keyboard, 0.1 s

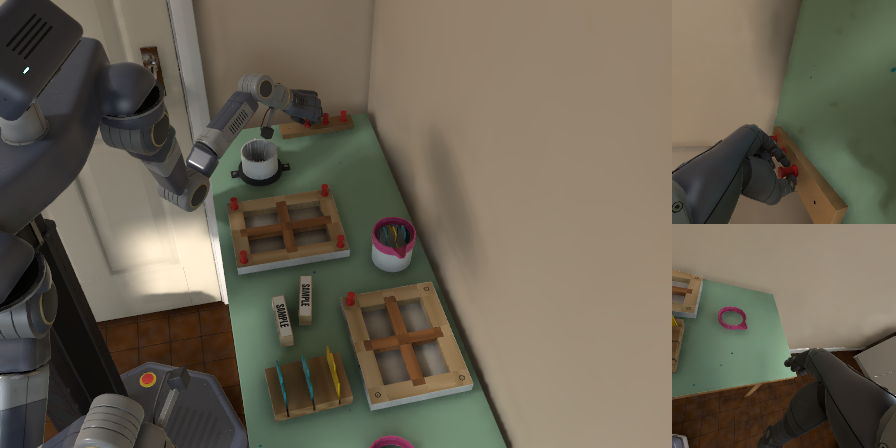R -161 979 364, -4 98 17, 91 11 -41, 96, tips 15 -12 123, 21 106 124, 4 106 125, -13 107 122, -28 104 102. L -56 1126 1418, 3 82 57, -100 0 5, 5, tips 15 -32 124, 16 -60 126, 6 -44 74, -10 -40 66, -22 -39 60. Base. Camera 1163, 1 73 68, 100 -2 0

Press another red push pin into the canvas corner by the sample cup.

L> x5 index 0 2 0
